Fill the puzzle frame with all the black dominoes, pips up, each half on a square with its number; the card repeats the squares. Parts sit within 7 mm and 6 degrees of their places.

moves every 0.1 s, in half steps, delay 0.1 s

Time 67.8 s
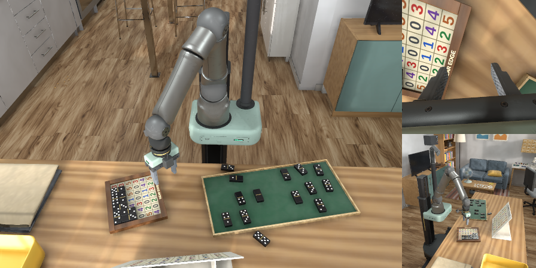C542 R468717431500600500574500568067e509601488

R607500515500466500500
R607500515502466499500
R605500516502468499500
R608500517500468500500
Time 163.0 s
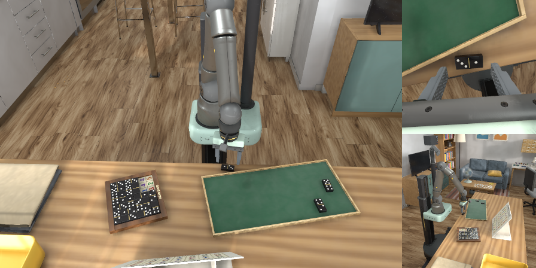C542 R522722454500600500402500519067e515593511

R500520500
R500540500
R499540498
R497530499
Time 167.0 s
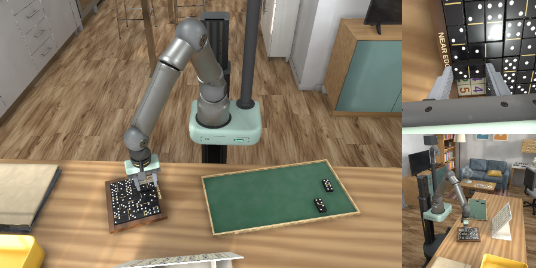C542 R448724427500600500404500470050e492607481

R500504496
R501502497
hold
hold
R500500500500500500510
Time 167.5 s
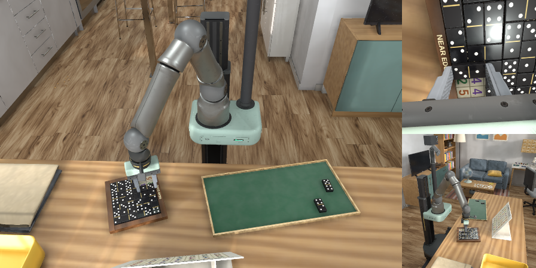C542 R448725426500600500404500471050e491608480

R500500500500500500509
hold
hold
R502490499
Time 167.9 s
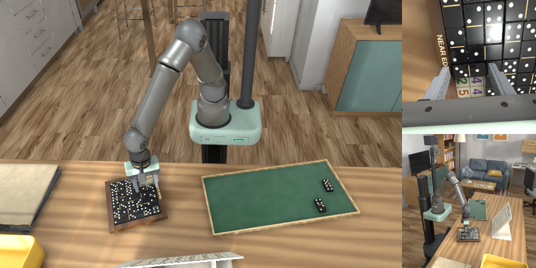C542 R448725426500600500404500471059e491608480

R503472501
R522462498
R552466494
R578478490500502500500
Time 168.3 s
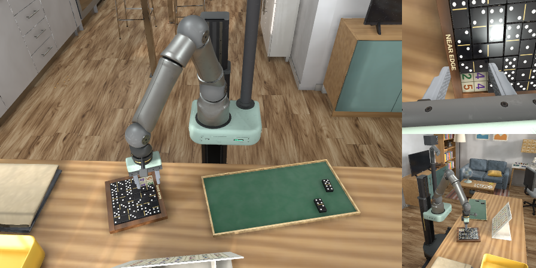C542 R452719426500600500404500471059e493605483

R593488488
R602496488500502500500
R602500488500504500500
R603500489502504499500
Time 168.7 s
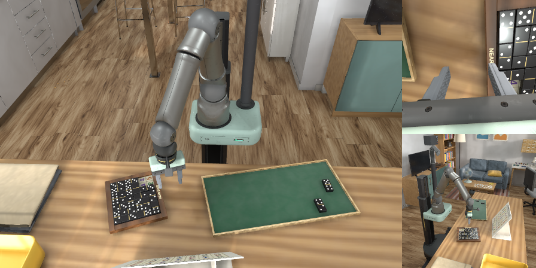C542 R476717423500600499404500473059e504601488

R603500489502504499500
R600500489
R600500489500502500500
R602500488500504500500
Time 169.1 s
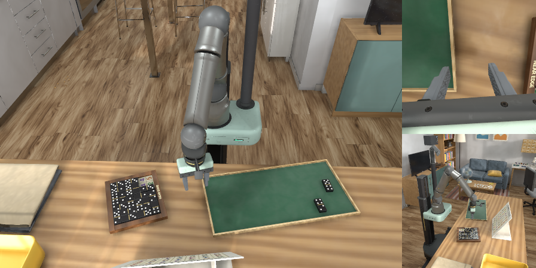C542 R498717420500600500403500475059e512601489

R602500488
R602500488500502500500
R602500488499504498500
R602500488
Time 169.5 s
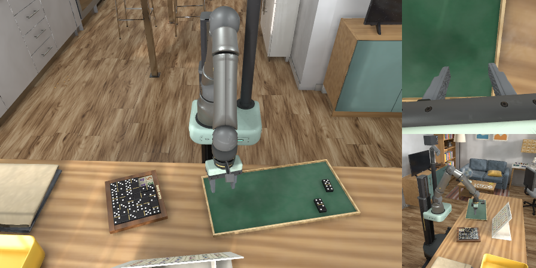C542 R521717417500600500402500478059e519601488

R600500489500502500500
R603500489500504500500
R602500488
R600500489500502500500e548518487
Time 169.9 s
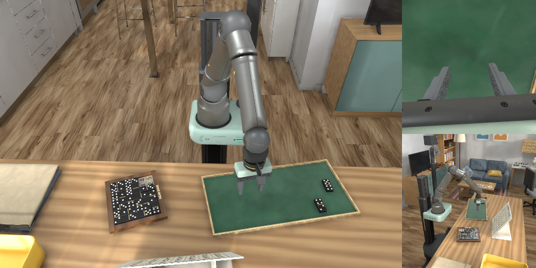C542 R544717414500600500402500480059e528604485

R602500488500504500500
R602500488
R602500488499504498500
R603500489
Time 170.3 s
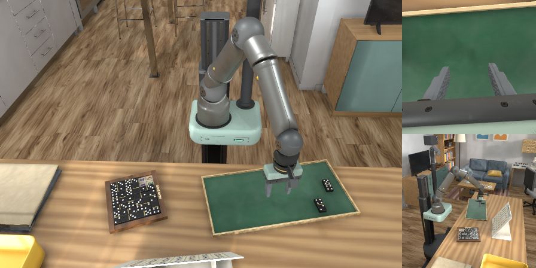C542 R564717412499600500402499483059e536608483

R602502488500502500500
R600504489502504499500
R596504489
R581508491499502498500
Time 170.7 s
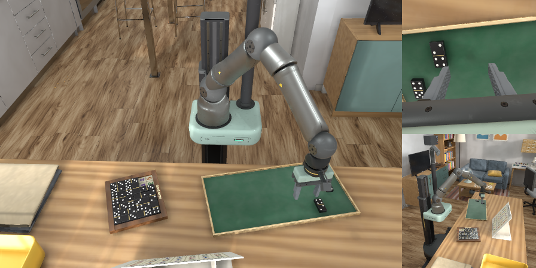C542 R589717409500600501401500485059e549617478

R563516492
R537514496
R515506498
hold
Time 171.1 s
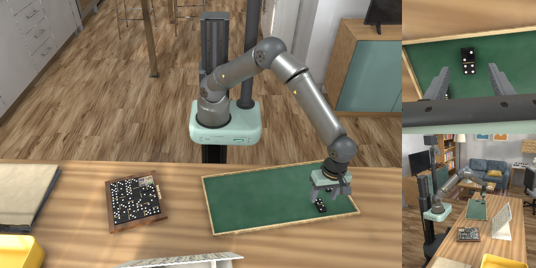C542 R598720408500600500401500486059e554621476

hold
hold
R500522500500500500482
R500540500
R499540498
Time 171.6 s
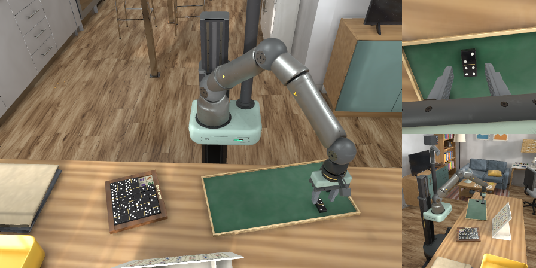C542 R598724408500600500401500486041e555623475

R499528498
R500518500
hold
hold
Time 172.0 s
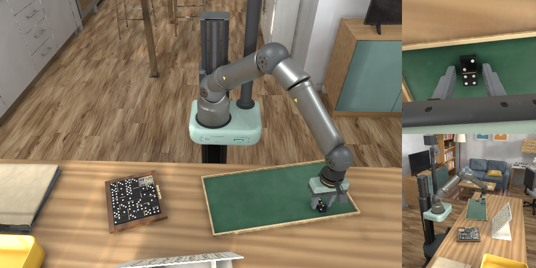C542 R598728408500600500401500486041e556624473

hold
R500500500500500500475
hold
hold
hold
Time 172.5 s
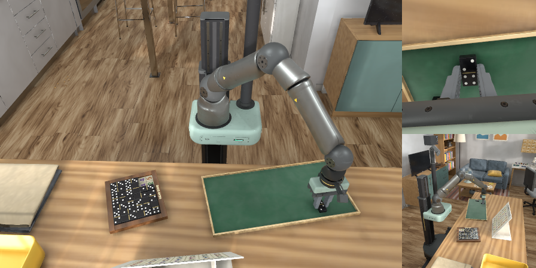C542 R598728408500600500401500486024e556624473

R498488501
R498470501
R480460502500496500500
R451460508500490500500
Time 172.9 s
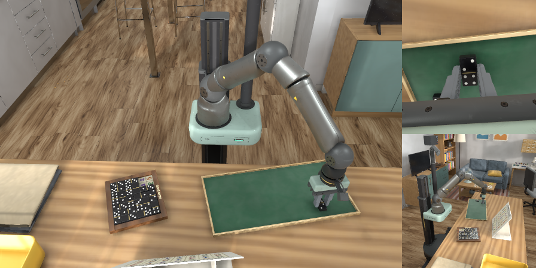C542 R598724408500600500401500485024e554621475

R424468513500482500500
R407482516500474500500
R397496515501470502500
R395500516501466502500
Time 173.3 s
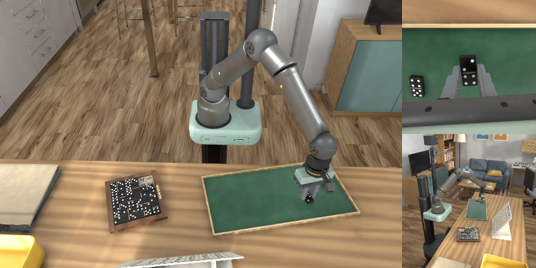C542 R580719411500600500405500470024e542612479

R398500517500464500500
R395498516500464500500
R396498518501464502500e453476519
R398500517501464502500e457480519
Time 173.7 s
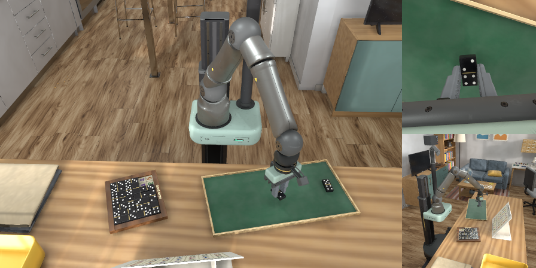C542 R560719414501600500415500448024e532607482

R397500515500466500500
R395500516500464500500
R395500516500464500500
R397500515501464502500
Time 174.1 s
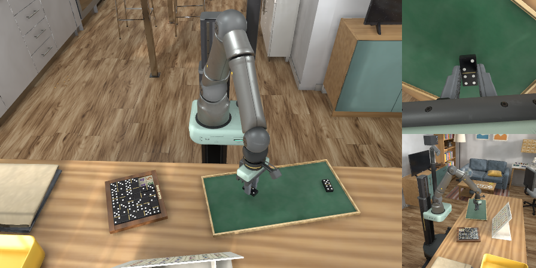C542 R537719418501600500432500426024e521602486

R397500515501464502500
R396500518500464500500
R396500518500464500500
R395500516501464502500
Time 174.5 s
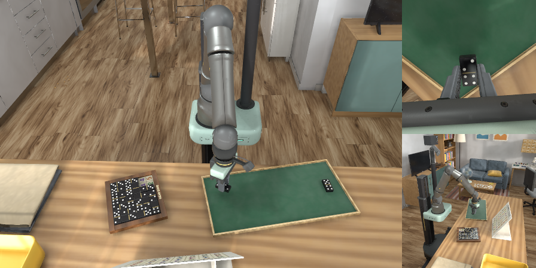C542 R511719422501600500458500409024e509600490

R397500515501464502500
R398498517498464501500
R396500518498464501500
R395500516500464500500
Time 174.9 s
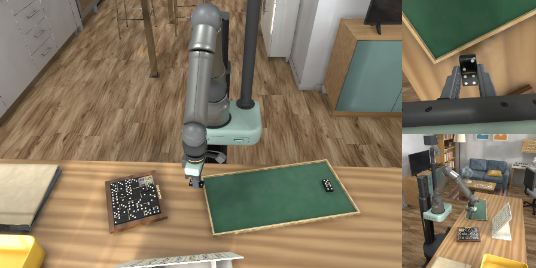C542 R487719426500600500485500401024e501599492

R397500515500464500500
R397500515500464500500
R398502517501466502500
R403506517501470502500
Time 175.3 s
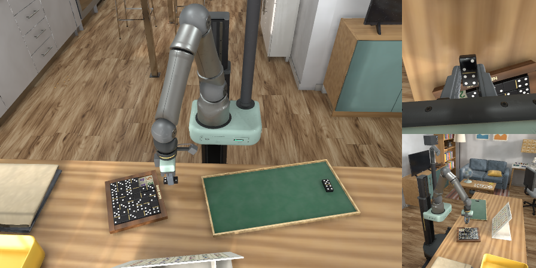C542 R464719430501600500512500401024e491601492

R416510516498476501500
R436516510498482501500
R463514504500490500500
R487508501
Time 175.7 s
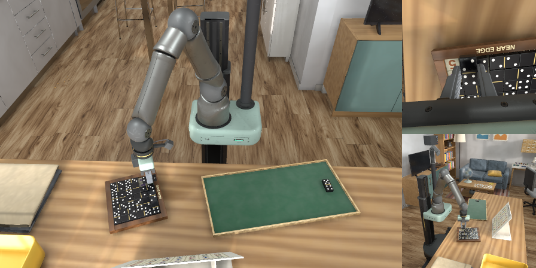C542 R449721433500600500528500404024e485603492

hold
hold
R500510500
R497520499
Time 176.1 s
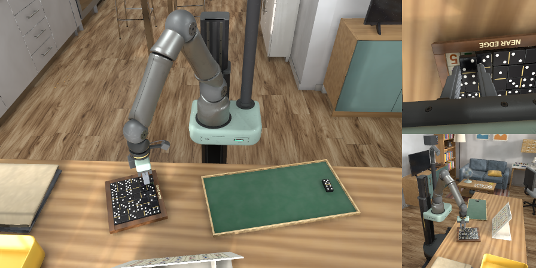C542 R447722433500600500529500404024e483604491

R495516499
R495508499
R498504497
hold
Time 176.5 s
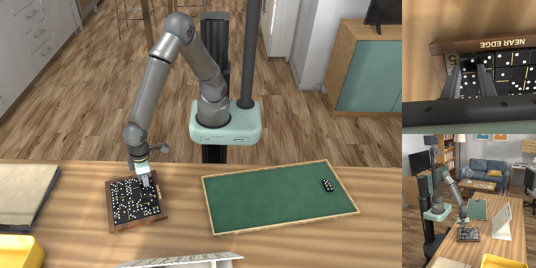C542 R446725433500600500529500404024e482605489

R501500497
hold
hold
hold
R500500500500500500517
